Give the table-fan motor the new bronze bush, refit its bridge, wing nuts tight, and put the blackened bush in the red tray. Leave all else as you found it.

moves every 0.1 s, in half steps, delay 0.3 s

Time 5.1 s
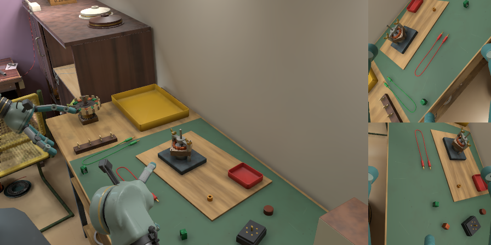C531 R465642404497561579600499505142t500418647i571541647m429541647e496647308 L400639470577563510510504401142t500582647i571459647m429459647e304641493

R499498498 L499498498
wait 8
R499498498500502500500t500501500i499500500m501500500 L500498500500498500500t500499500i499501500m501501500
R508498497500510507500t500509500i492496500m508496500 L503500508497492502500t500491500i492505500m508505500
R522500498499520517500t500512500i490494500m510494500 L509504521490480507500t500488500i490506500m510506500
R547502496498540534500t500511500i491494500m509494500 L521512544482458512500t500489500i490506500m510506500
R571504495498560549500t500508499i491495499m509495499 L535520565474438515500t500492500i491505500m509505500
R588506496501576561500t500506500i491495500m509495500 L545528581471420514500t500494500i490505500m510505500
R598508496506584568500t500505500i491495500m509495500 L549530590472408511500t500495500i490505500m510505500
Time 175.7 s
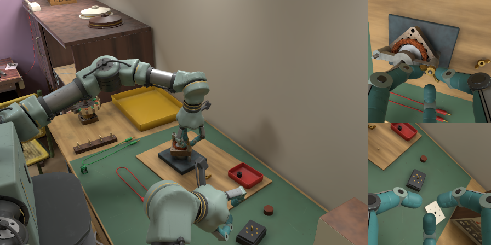C531 R519646397551561560576500435024t500480633i517509633m483510633e476649306 L495672508487598516598515490022t500516645i521492647m484491646e433606508

L550494418480578499500t500506503i492494500
L553528413477592498500t500505503i492494500
L539570432479596497500i495496500
L523600459480592494500
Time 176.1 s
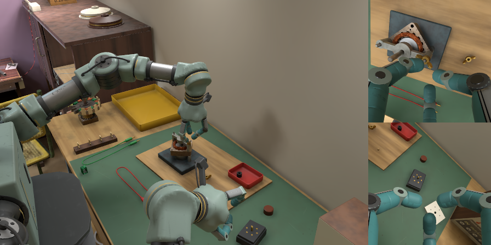C531 R518646397551561560576500435024t500480633i517509633m483510633e476649306 L498665504490599513598512484022t500514644i525497646m484491646e434604505

L506610484484582494500i499499500
L500604496487566491500
L497580499491544494500
L496556498495526496500
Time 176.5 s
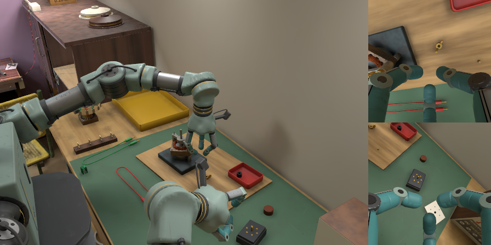C531 R519646397551561560576500435024t500480633i517509633m483510633e476649306 L506674491496600506577507436022t500519647i517491646m484491646e439610501

L497530499
L496512500
hold
hold
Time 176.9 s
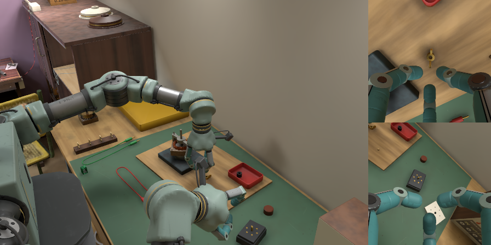C531 R519646397551561560576500435024t500480633i517509633m483510633e476649306 L507689491500600500554500416022t500519647i517490646m484491646e438619505

hold
hold
L497508499500504500500
L496520500500508500500
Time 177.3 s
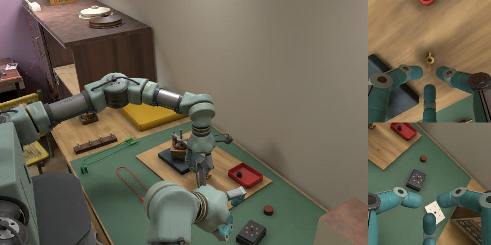C531 R519646397551561560576500435024t500480633i517509633m483510633e476649306 L507690491500600500552500415022t500519647i517490646m484491646e438620506

L497530502
L497530502
L497522502
hold
hold
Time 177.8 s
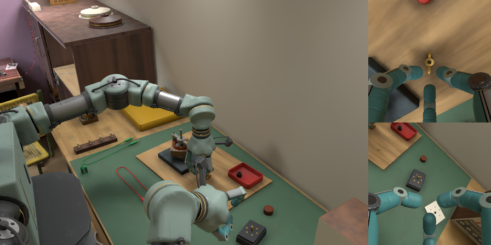C531 R519646397551561560576500435024t500480633i517509633m483510633e476649306 L507694491500600500550500413022t500519647i517490646m484491646e438623506

hold
hold
Lt500495500i496502500m504502500
hold
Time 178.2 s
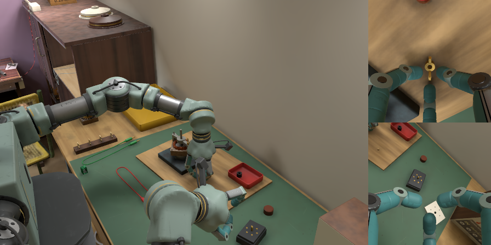C531 R519646397551561560576500435024t500480633i517509633m483510633e476649306 L506696491500600500549500413022t500519647i517490646m484491646e438624506

Lt500495500i496502500m504502500
Lt500495500i496502500m504502500
Lt500495500i496502500m504502500
Lt500495500i496502500m504502500
Lt500495500i496503500m504503500
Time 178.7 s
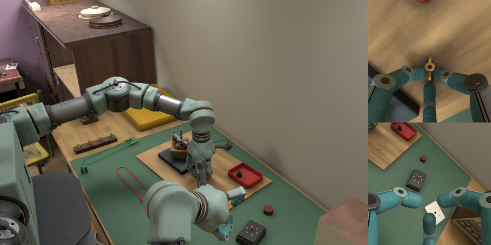C531 R519646397551561560576500435024t500480633i517509633m483510633e476649306 L506696491500600500549500413013t500514647i513492647m487493646e438624506

Lt500495500i496503500m504503500
Lt500499500i500501500m504503500
Lt500498499i498502499m501501499
Lt500494497i493505496m506503496
